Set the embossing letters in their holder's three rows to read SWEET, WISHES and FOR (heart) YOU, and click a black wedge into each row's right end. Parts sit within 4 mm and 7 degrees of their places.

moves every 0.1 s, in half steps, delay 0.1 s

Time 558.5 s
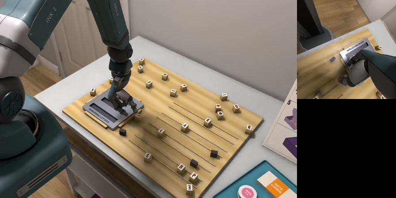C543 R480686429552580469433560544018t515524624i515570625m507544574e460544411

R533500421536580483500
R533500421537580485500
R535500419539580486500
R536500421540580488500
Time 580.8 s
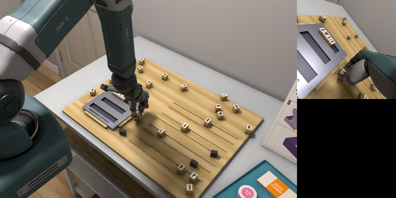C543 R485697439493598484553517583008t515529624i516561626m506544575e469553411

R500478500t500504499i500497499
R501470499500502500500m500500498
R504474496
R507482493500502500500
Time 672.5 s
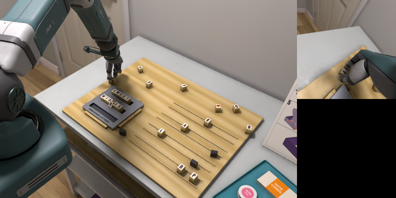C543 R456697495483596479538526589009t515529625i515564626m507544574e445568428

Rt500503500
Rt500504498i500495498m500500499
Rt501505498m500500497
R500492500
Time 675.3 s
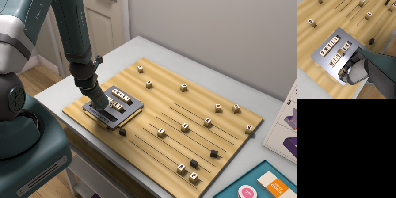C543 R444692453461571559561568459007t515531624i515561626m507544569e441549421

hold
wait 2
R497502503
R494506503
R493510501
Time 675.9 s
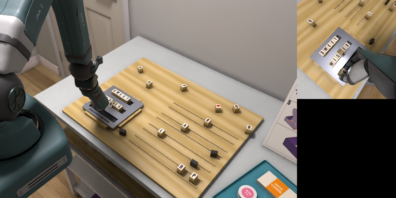C543 R443692454461571559561568459007t515531624i515561626m507544569e441549421

R493510498499502501500
R497510503487502504500
R501510507477502505500
R504510507477500505500
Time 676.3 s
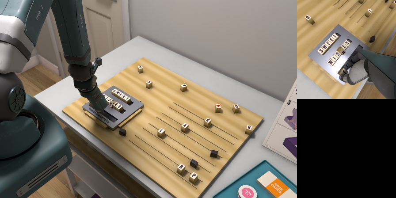C543 R442695454460573555559566454007t515531624i515561626m507544569e441551422

R503508503484500504500
R503504500
R501500501497500500500
R500500500
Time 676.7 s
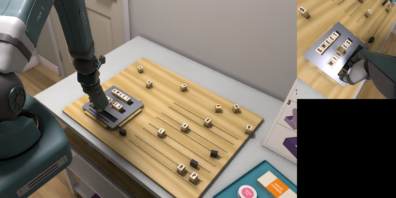C543 R443696454458578548558563448007t515531624i515561626m507544569e441552423

hold
Rt500503499i500497499
R499498501t500501500i500499500
R497496503500498500500t500499500i500501500
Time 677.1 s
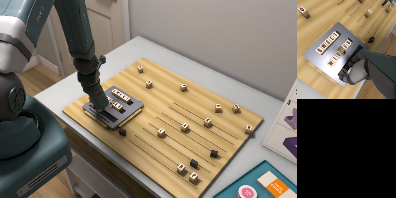C543 R443696454458578547558563448007t515531624i515561626m507544569e441552423

R496494504t500497500i500503500
R494494505t500495500i500505500
R494494505t500492500i500509500m500500502
R496494504500498500500t500495500i500506500m500499503
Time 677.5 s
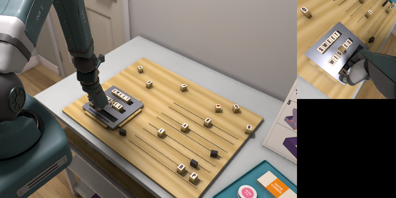C543 R442695455458578547558563448012t515527624i515565626m507544569e440551422

R500490500t500498500m500499504
R503482497500500500500
R503474497m500500502
R503468500
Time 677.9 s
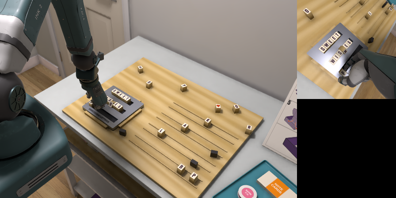C543 R442692455458578547558563448018t515524624i515570626m507543573e440547421

R506472500
R516480499501498499500
R548488496506496497500m499500501
R585492495507494496500
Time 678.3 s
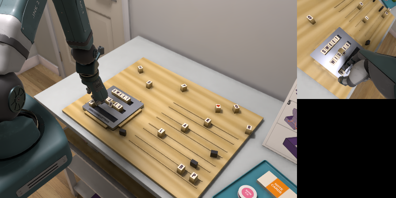C543 R444687455458577547559563450018t515524624i515570626m507543573e443544417

R614498494509492492500
R629500493510488491500
R635502493509486489500
R638500493509486486500
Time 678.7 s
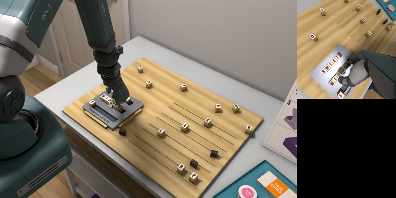C543 R469686454459577549566562458018t515524624i516570626m506543574e459545412

R639500492508484485500
R638500491505482482500
R639500492502480482500
R639500492502478482500
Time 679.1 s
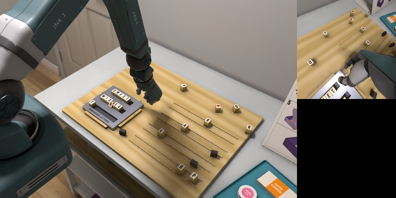C543 R498686453461579547578555470018t515524624i516570626m506543574e473550405

R639500492501476480500
R639500492500476479500
R636500492498474477500
R636500492495472477500
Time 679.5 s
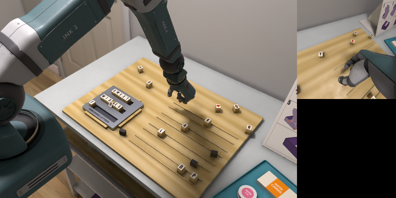C543 R528686452465585540589543485018t515524624i516570626m506543574e484558399

R638500493495472477500
R638500493494472476500
R636500495491470476500
R629500496491472476500
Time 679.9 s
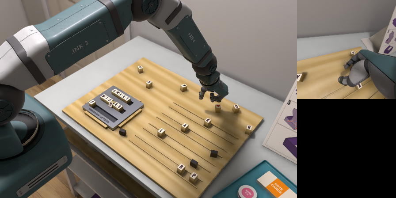C543 R557687450473592529596527504018t515524624i516570626m506543574e493571394

R602504496492478480500
R571510497495484486500
R537512499498492491500
R513512499
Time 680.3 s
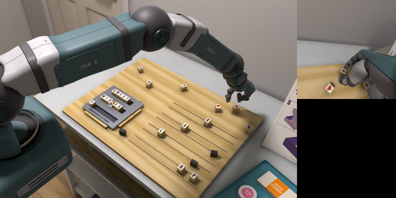C543 R577688449480596520597516517018t515524624i516570626m506543574e497585392

R503512500
R500514500500500500500
hold
hold
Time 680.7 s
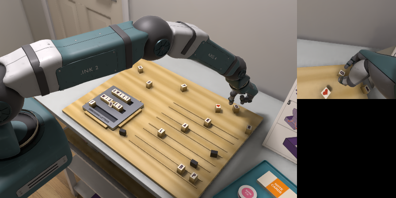C543 R578691449481596520597516518018t515524624i516570626m506543574e497588392

R499500501
hold
hold
hold
R504508502499500501500
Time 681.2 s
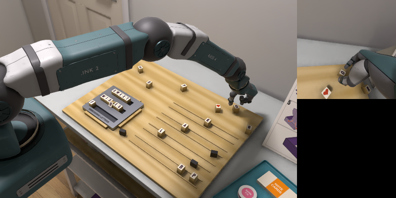C543 R578691449481596520597516518018t515524624i516570626m506543574e497588392

R507518502498502504500
R507524502
R503522500500500500500
R500516500
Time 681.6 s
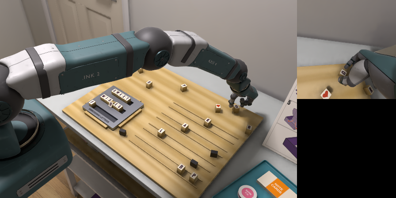C543 R579695449479596519597518517018t515524624i516570626m506543574e497595392

R500510500
R500504500
hold
hold
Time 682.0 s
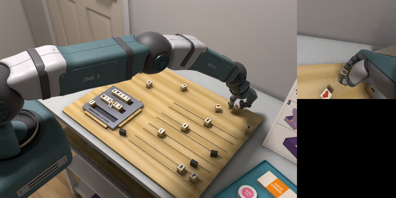C543 R579697449480596519597517517018t515524624i516570626m506543574e497597392

hold
Rt500505500i499494500
hold
Rt500505500i500494500
Rt500505500i501493500
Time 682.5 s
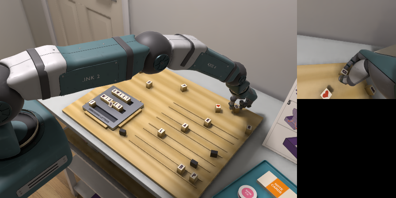C543 R579697449480596519597517517011t515528624i515565626m506543574e497597392

Rt500504500i501493500
Rt500504500i501493500
Rt500501500i500496499
Rt500503499m500500498
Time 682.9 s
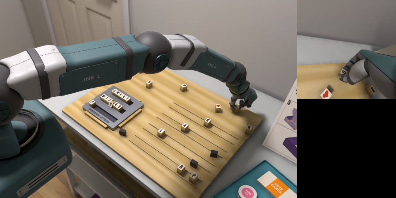C543 R579697449480596519597517517007t515530625i516561627m506543574e497597392

R500492500
R500474500m501500497
R499462501
R494462500
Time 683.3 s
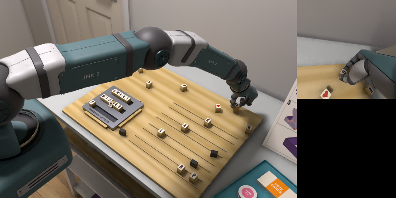C543 R578692449480596519597517517007t515530624i515561626m507543572e497591392

R484470501500498500500
R469482501
R436492504500494500500
R398496507499490501500
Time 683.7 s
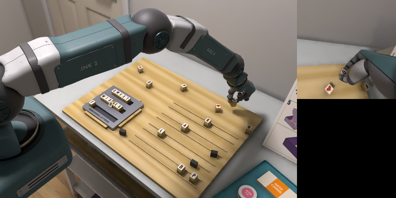C543 R571688450480596519597517519007t515530624i515561626m507543571e496579393

R371498507499486501500
R361500508499486501500
R361502508499484501500
R359502509499482501500
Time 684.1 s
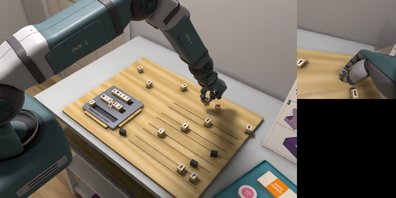C543 R542688451478596516594517530007t515530624i515561626m507543571e487562398

R362502509499482501500
R368502510499482501500
R396506508500486503500
R439512507501492501500
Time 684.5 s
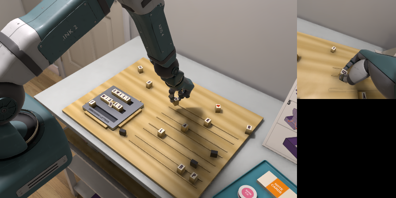C543 R516688452476596513590517541007t515530624i515561626m507543571e479554403

R473524506500496500500
R490536504
R497536503
R499528501
